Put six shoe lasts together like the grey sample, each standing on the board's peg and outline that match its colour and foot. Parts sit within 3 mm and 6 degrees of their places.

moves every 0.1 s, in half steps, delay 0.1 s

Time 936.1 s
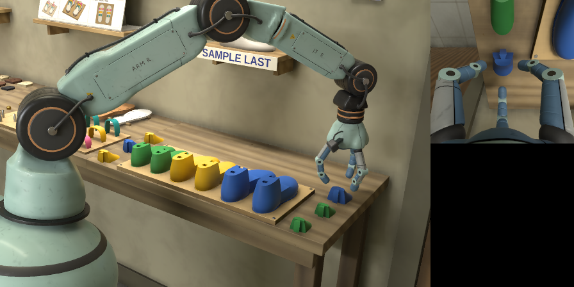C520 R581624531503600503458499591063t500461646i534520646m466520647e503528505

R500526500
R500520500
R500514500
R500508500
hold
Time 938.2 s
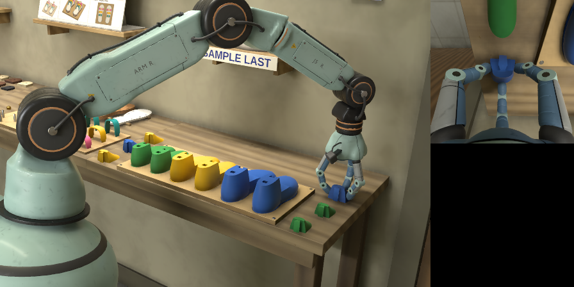C520 R581628531503600503458499591040t500470646i526516646m479512645e503530506

R487454499
R465448493503500499500
R440452487504498498500
R414454484504498498500
R399456482504498498500
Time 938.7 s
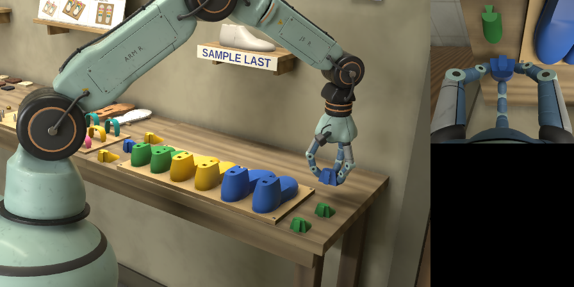C520 R568615528505600506457497590039t500470646i526516646m481511644e492512503

R394458478504496498500t500507498i494491497m500500499
R394462478504496498500
R412476480
R434490482
R461500491
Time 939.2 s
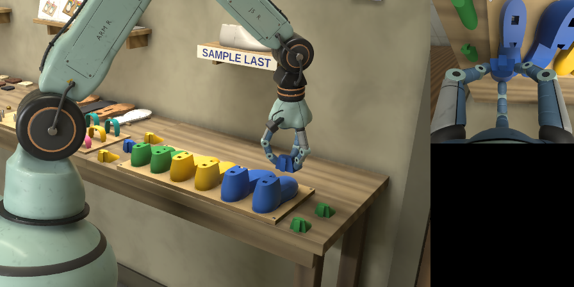C520 R545608523508599509455496589039t500470646i526516646m481511643e473496499

R481502500502498501500
hold
R499500502500500500500
R502500501
hold
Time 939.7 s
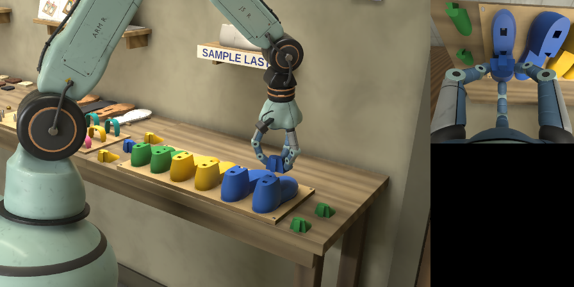C520 R541608523508599509454495589039t500470646i526516646m481511643e469494498

hold
R502502497501500498500
R504502498501498498500
R500506500
R495510504502498501500
R495510504
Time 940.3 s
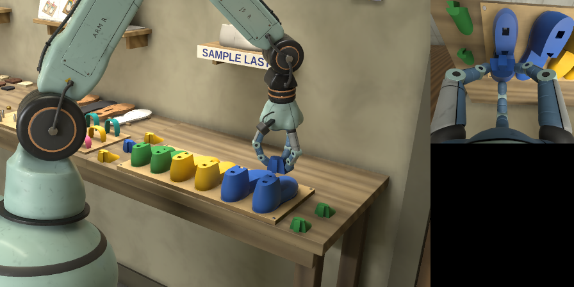C520 R541609523508599510453495588039t500470646i526516646m481511643e470494498

R499506502
R500506500
R500506500
R500508500
R500506500
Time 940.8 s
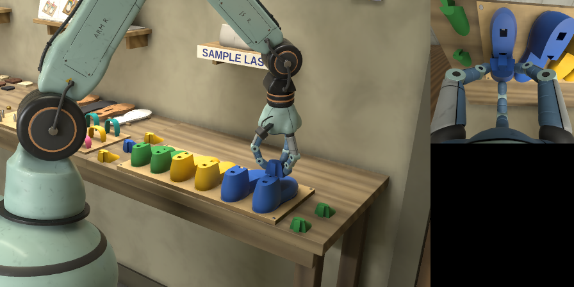C520 R541611523508599510453494588039t500470646i526516646m481511643e471495499

R500504500
hold
hold
hold
R500506500
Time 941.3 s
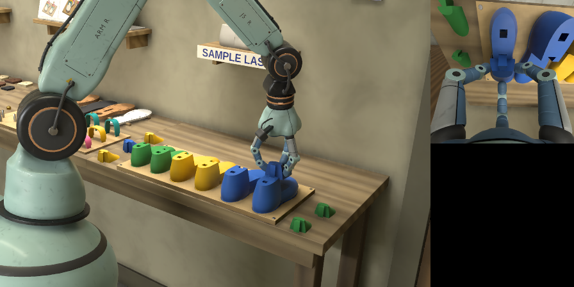C520 R541612523508599510453494588039t500470646i526516646m481511643e471495499

R499514497501502498500
R499522497503504499500
R501526498503504499500i495491497m501500500
R501524498
R501520498501502498500
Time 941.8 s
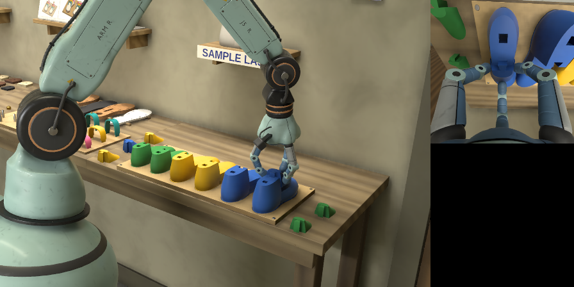C520 R541617523509599512455493589039t500470646i526515646m482511643e473496499

R500512500
R498506499
R498504499
R500502500
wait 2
Rt500503499i497496499
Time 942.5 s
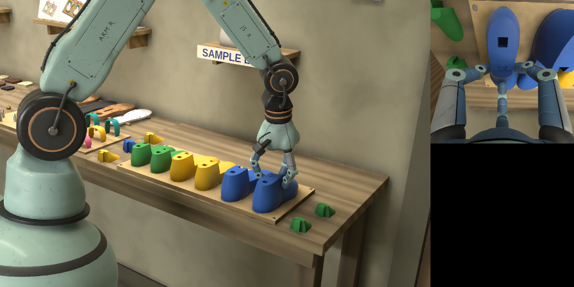C520 R541619523509599512456493589038t500470646i527515646m482511643e475497500

Rt500499500i499500500
Rt500498500i502501500m498501500
Rt500496500i504502500m496502500
Rt500494500i506502500m491505501
Ri505502500m490506502
Rt500498500i502501500m491505502
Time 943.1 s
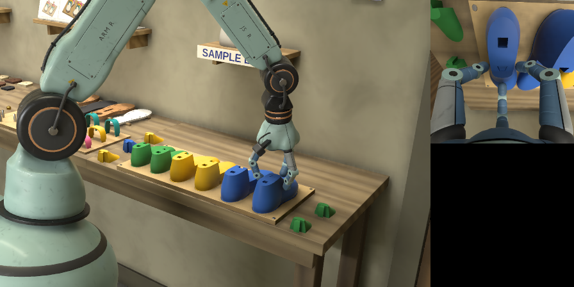C520 R541620523509599512456493589050t500464646i531518646m477514644e475497500

Rm494503502
R500494500i499500500
R500486500m498501501
R503470499
R509454496
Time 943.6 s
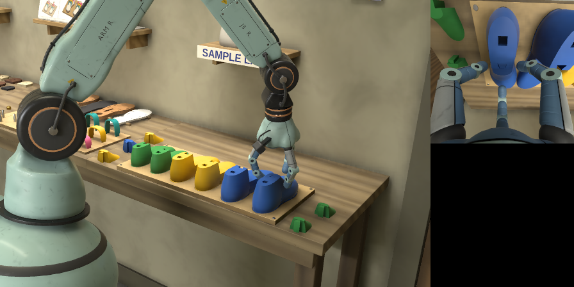C520 R541617523509599512456493589057t500463646i532518646m469518646e474497499

R524448491499500502500t500501500i498499500m502499500
R544454485495502504500t500505499i493496498m507496498
R562480479494502506500t500501500i498499500m502499500
R574516474494500506500t500504499i495497499m505497499
R577544472492500505500t500499501i502501501m497502501
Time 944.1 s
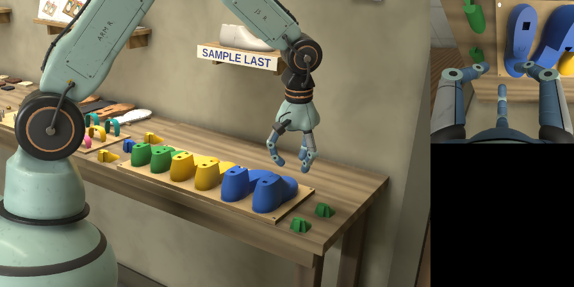C520 R554609518506599508456495590049t500466646i528516646m473516646e479500498

R575558473492500505500
R562554479493500503500i503502501
R543540484
R522522490498502499500
R509508496
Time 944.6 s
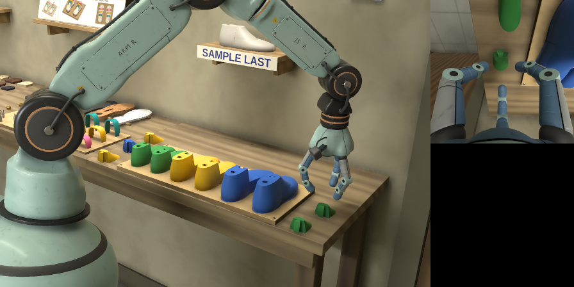C520 R568621512502600503457498590053t500465647i530517647m470517646e494513498

R502502501500500500500
hold
hold
R500512500
R500526500
R500536500
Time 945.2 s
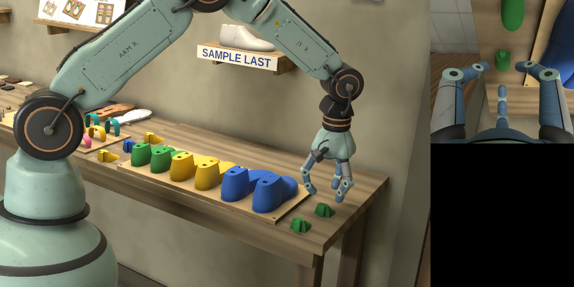C520 R568622512502600503457498590054t500465647i530517647m470517646e495513498

R500538500
R500532500
R500520500
R500510500
hold
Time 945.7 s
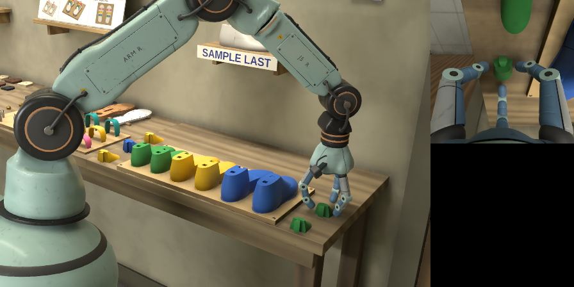C520 R568631512502600503457498590054t500465647i530517647m470517646e498517499

hold
Rt500512500i490494500m510494500
hold
Rt500506500i496497500m504497500
Rt500503498i495497498m505497498
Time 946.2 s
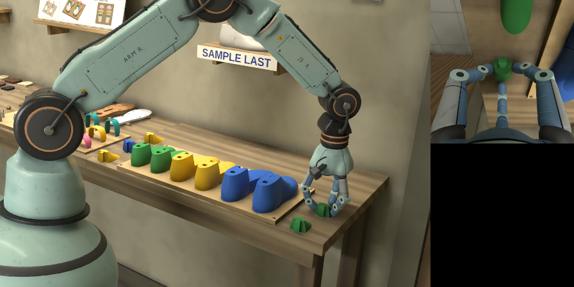C520 R568631512502600503457498590037t500474647i524514647m478513647e498517499

Rt500506497i492494496m507496497
hold
Rt500506498i493494497m505497498
Rm503499499
Rt500506498
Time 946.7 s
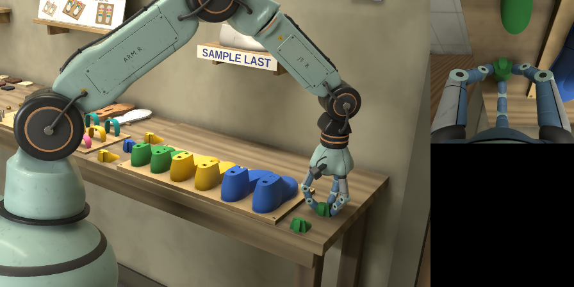C520 R568631512503600504457498590031t500475646i522514646m483509644e498517499

Ri495494498m500500501
Rt500504499i496494499m499501501
R500496500
R500490500i496494498
R499476502
R496460502m501500500
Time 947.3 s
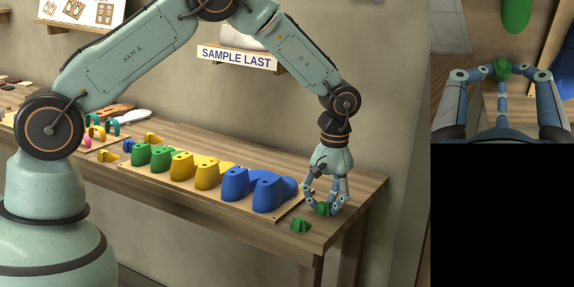C520 R568630512503600504457498590032t500474646i522514647m482510645e497517498

R485448510
R465446519t500505498m501499499
R445446533501500498500i496493497
R429446544
R419446549t500506498
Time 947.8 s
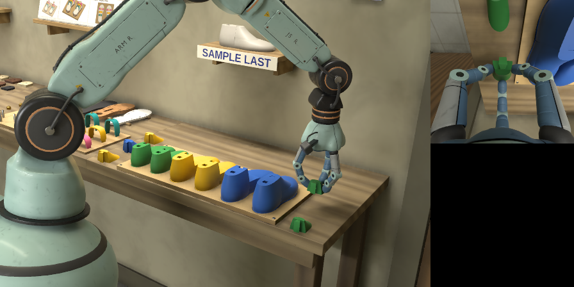C520 R561617517503600504457498590031t500474646i522514646m483510644e488507499

R416448550502500501500i495493497m502499499
R416458550503500499500i494492497
R414472554
R412486554502500501500
R408500557
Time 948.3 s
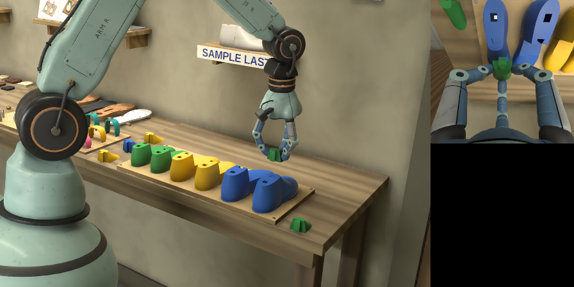C520 R536604532505600505457497590030t500474646i522513646m485509643e465493501

R408506557503500499500
R408508557503498499500
R407510554504498500500
R406510556
R406508556503500499500
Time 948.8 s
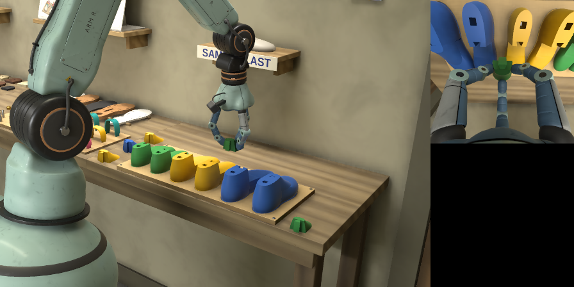C520 R513606546506600507456496590030t500474646i522513646m485509643e455489502

R408508557
R408510557503500499500
R408510557
R418510551
R432516543503500502500
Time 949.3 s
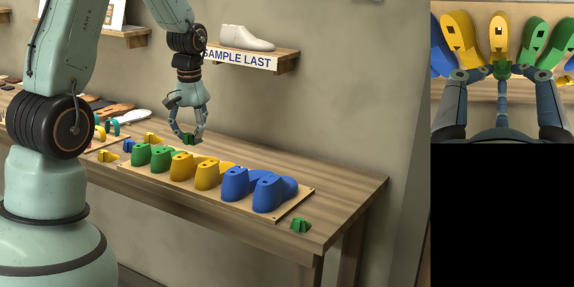C520 R485609564508599509457495590030t500474646i522513646m485509643e447487504

R455518529
R478516513
R492510502
hold
R500502500
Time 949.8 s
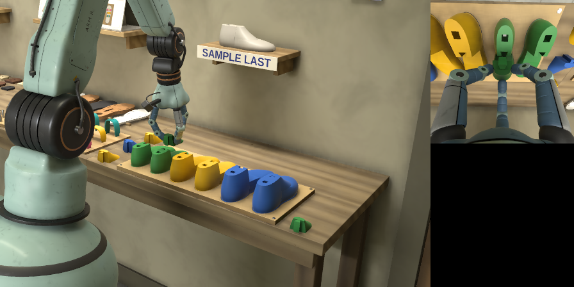C520 R476612569507599510457494590030t500474646i522513646m485509643e446488507

hold
hold
R495500504497500501500
R491502507496502502500
R496506502496502502500
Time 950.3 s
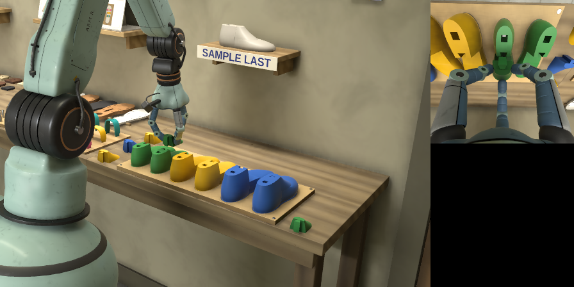C520 R476613569507599510457494590030t500474646i522513646m485509643e446489508

R503508495497502501500
R504508493
R502506497
R500506500
R499506502
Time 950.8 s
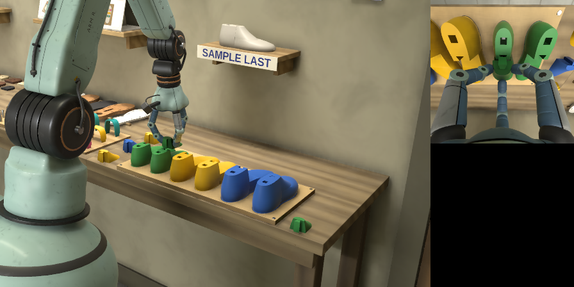C520 R476614568506600508458495591030t500474646i522513646m485509643e447489509

R500508500
R500508500
Rt500507498i495492497
hold
hold
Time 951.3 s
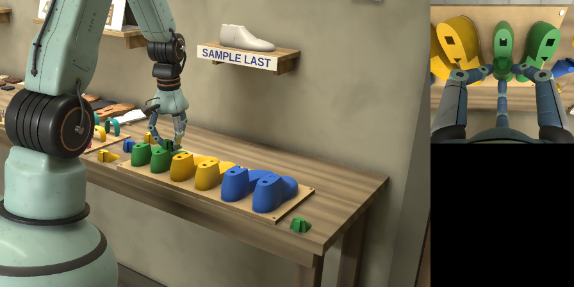C520 R475616569506600508458495591029t500475646i522513646m485509643e448490510

R500508500
R500516500
R498522499502498501500
R497526501
R500520500500498500500
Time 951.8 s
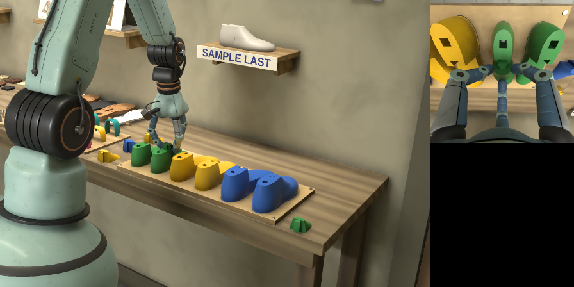C520 R475620569505599509457494590029t500475646i522513646m485509643e449492513

R500510500
hold
hold
R500502500t500503499i497496499
Rt500499500i499500500
Rt500498500i502501500m498501500
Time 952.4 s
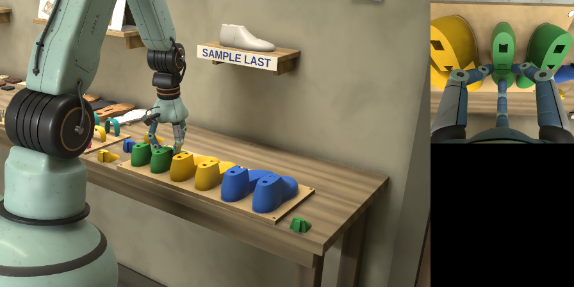C520 R475622569506599508457495590030t500474646i523513646m485509643e450492514

Rt500496500i504502500m496502500
Rt500494500i506502500m492505502
Ri505502500m491505502
Ri502501500m492505502
Rm494503502
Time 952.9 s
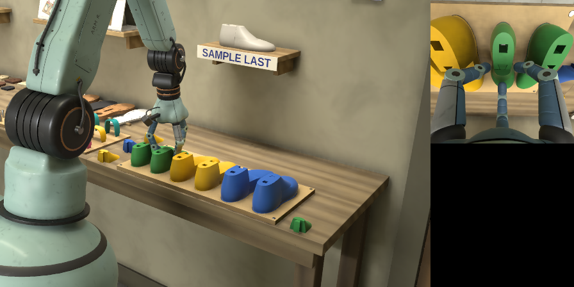C520 R475622569506599508457495590046t500468647i528516646m476514645e450492514

R500496500
R500486500m498501501
R499474502
R499462506
R492464521499500502500t500495500i504503500m495503500
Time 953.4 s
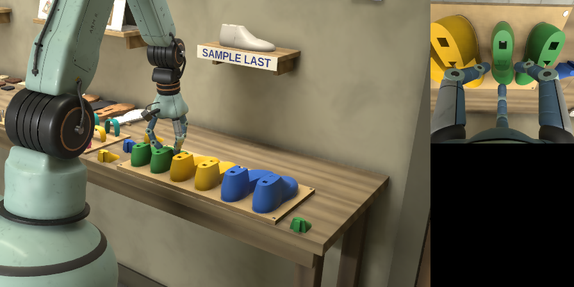C520 R475618569506599508457495590048t500467647i528516646m473515646e449491512

R486476543
R480494565497498501500
R472508581497498501500
R469514591497498501500
R470516594499498502500
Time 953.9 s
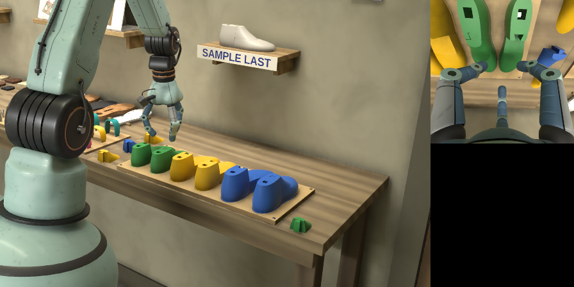C520 R469615587505600506456497590058t500463647i532519646m468518646e448496521

R468518593499498502500
R468518593499498502500
R468516593499498502500
R471516587499498502500
R475514573
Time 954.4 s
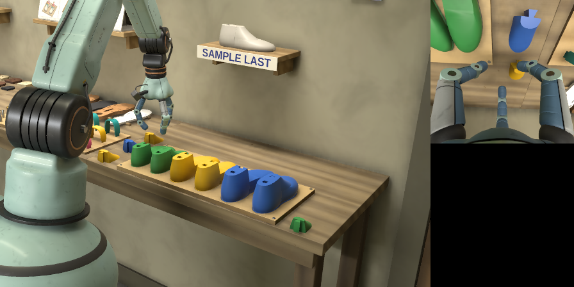C520 R460620613503600503454498589059t500463647i532519646m468518646e446509539

R484508551
R490504529
hold
R499500502500500500500
hold
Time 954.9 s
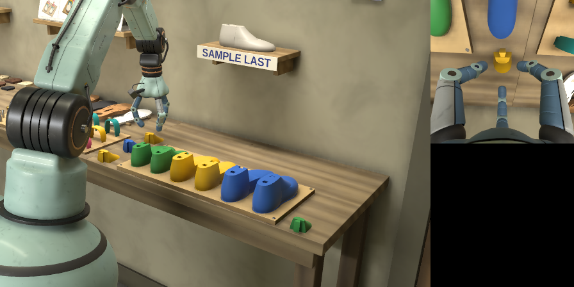C520 R458621620503600503454498589059t500463647i532519646m468518646e445514544

hold
R501512498
R501524498
R501534498
R498536499
R498532499
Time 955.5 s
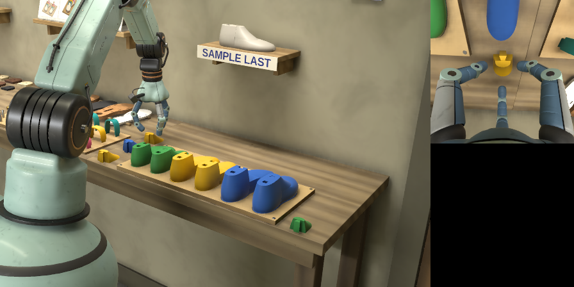C520 R458626620503600503454498589059t500463647i532519646m468518646e446517546

R500522500
R502510501
hold
hold
Rt500512500i490494500m510494500
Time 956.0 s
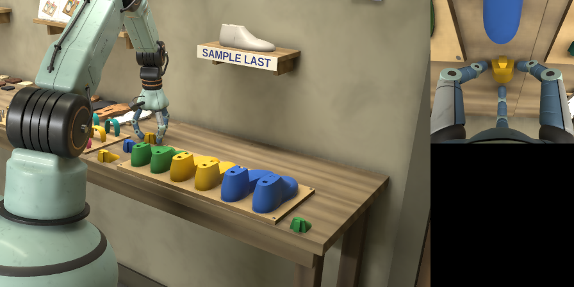C520 R458630620503600503454498589059t500463647i532519646m468518646e446518547

hold
Rt500508500i493496500m507496500
Rt500503499i496497499m504498499
Rt500505497i492494496m506497497
hold
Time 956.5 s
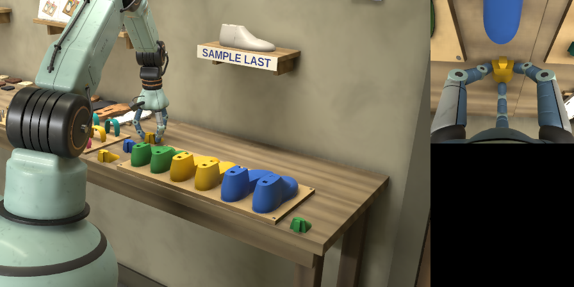C520 R458630620503600503454498589039t500472646i524515647m478512646e446518547

Rt500507498i492493497m506497498
hold
Rm504498499
Ri494494498m502498500
hold
R500496500
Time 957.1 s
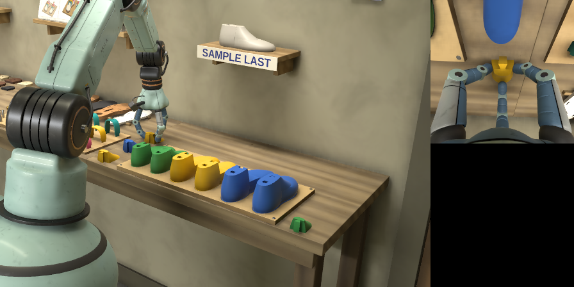C520 R458630620503600504454498589037t500473646i524515646m480512645e446518547

R500490500
R501478498t500505499i495493498m501499500
R501462498m501500500
R507456485m501500499
R518460466t500505498
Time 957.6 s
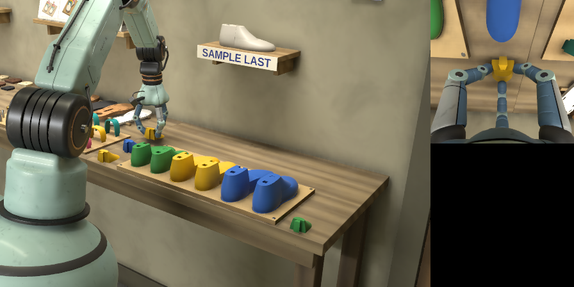C520 R458625620503600504454498589036t500473647i524515647m481510645e446516545

R530466446503500499500
R540474426m501500500
R545478413501502498500t500506498i494492497m501499500
R548480412501502498500
R548482412501500498500t500507498i493491497m502499500
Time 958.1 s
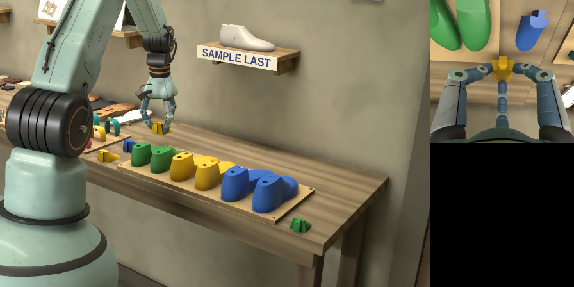C520 R468616601504600506455497589035t500473647i524515647m482510644e449501528

R547480409501500498500m502499499
R548480408502502497500
R549480410
R548480412501500498500
R549482410501500498500
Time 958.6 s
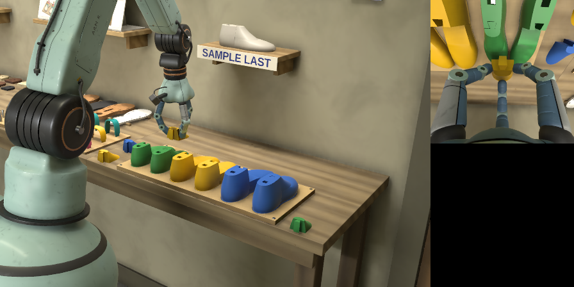C520 R480612578506599508455495589033t500473647i524515647m484509644e449492514

R544486419
R533496438499500497500i493491496m499500500
R522504460
R511508481m501500500
R504508493500502500500
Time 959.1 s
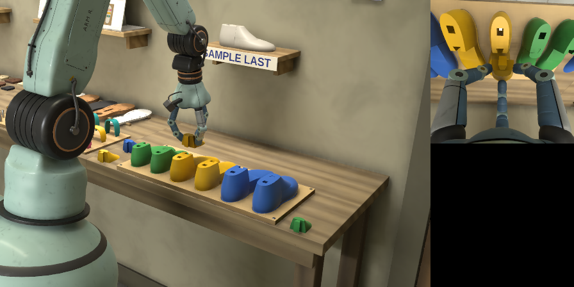C520 R490609559507599510455495589034t500473647i524515647m483509644e448487503

hold
hold
R500500500498500499500
hold
Ri494491497m499500500
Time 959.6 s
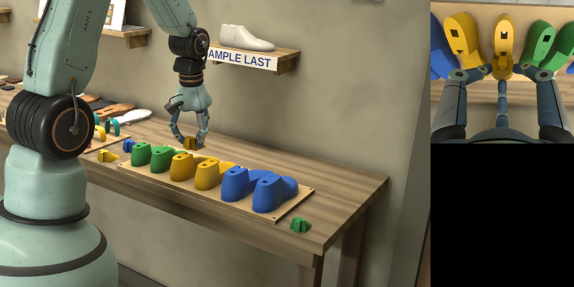C520 R491610558507599509455495589033t500473647i524515647m484509644e449488503

R498500503501500498500
R494500506504500498500
R493502503504500498500
R499508495501500498500
R503510495
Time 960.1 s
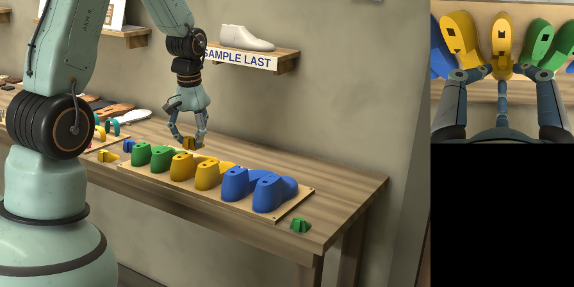C520 R490611559509599511455494589034t500473647i524514647m483509644e448487503

R502506497
R501504498
R500506500
R500508500
R500508500
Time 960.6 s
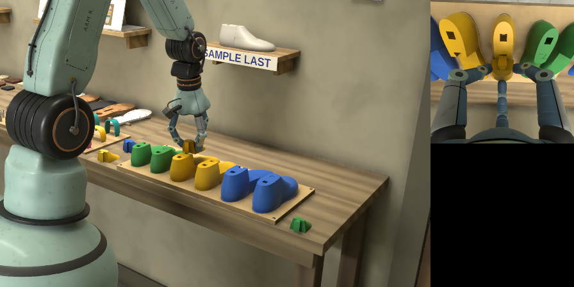C520 R490613558509599511455495589034t500473647i524514647m483509644e449488504

R500506500
hold
hold
hold
R500508500498502499500
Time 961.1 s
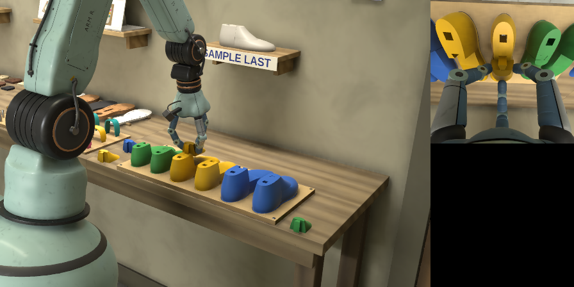C520 R490614558509599511455495589034t500473647i524514647m483509644e449488505

R500518500497502501500
R500526500499502502500
R501528498499502502500
R501520498499502502500
R500512500
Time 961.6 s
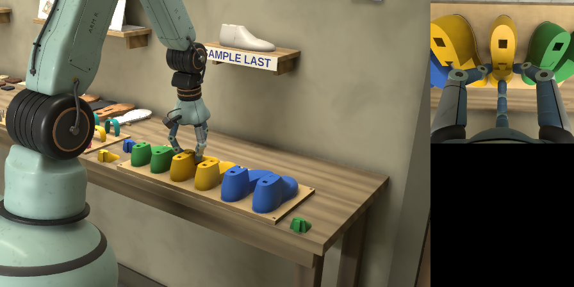C520 R490620558508599509457496590034t500473647i524514647m483509644e452490508

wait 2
Rt500505498i495493498m501500500
Rt500502499i498498499m501500500
Rt500499500i501501500m499501500
Rt500497500i503501500m497502500
Rt500495500i505502500m495503500
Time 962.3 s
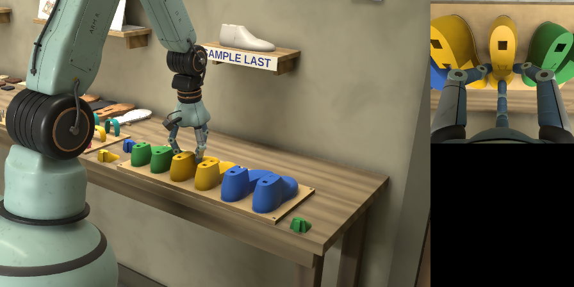C520 R490620558508599509457495590035t500472647i525515647m483510644e453491509

Rt500493500i506503500m491505502
Rt500496500i504502500m491505502
Ri501500500m492504502
R500498500m495503501
R500490500
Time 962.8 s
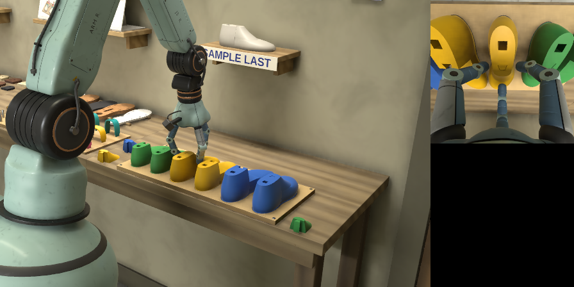C520 R490620558508599509457495590052t500465647i530518647m472516646e453491509

R500480500
R496468502
R488458504t500498500i502501500m497502501
R469464512499498502500
R447476522497496501500t500498500
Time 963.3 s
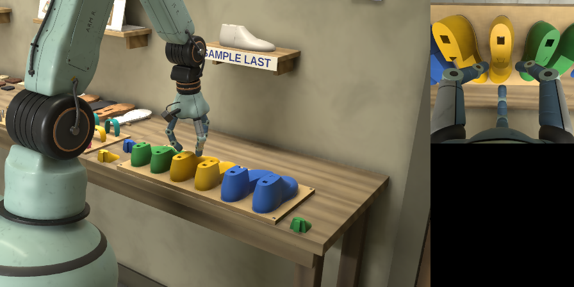C520 R489614559508599509457495590054t500465647i530517647m470517646e449488505

R425488532497494501500
R411496535498494503500
R406500537498494503500
R405502538498492503500
R407502538497492505500
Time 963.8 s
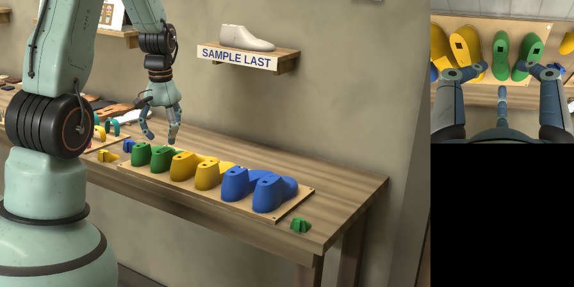C520 R466610568507600507452497588058t500463647i532518647m468519647e443487506

R407506538497494505500
R411518535498494503500
R414528535498492503500
R419538533498494503500
R427542529498496503500
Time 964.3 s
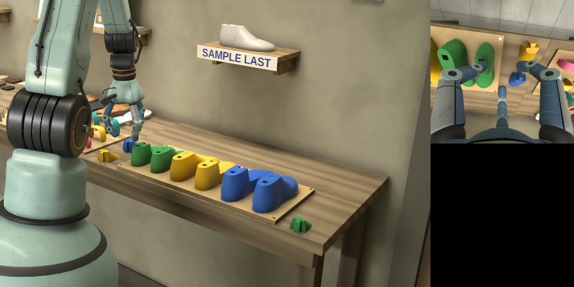C520 R441615578504600504447499585058t500463647i532518647m468519647e438491516

R445532521500496504500
R466520514501496503500
R484510507
R495504501
hold
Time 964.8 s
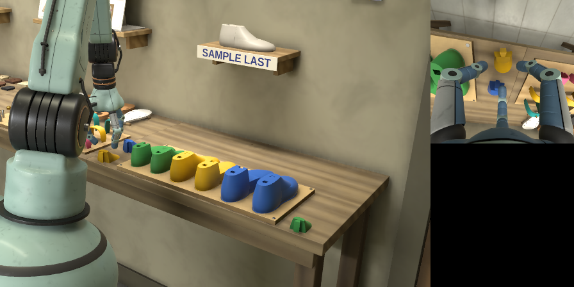C520 R430621582502600504444498583058t500463647i532518647m468519647e436494523

hold
R501510498
R499524497
R498534499
R498536499
